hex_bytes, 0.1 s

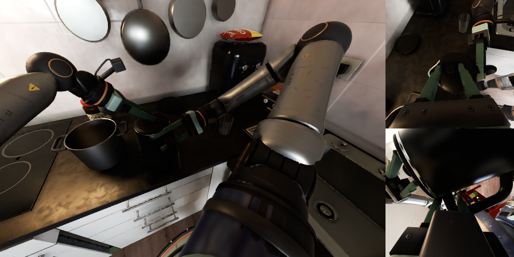R -101 304 276, -83 19 -53, 40 85 -33, 35. L -150 255 353, 48 75 45, 66 3 -75, 44. Camera 479, 0 67 74, 100 0 0

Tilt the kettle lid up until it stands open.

800800800800800800FFF800800800800800800733
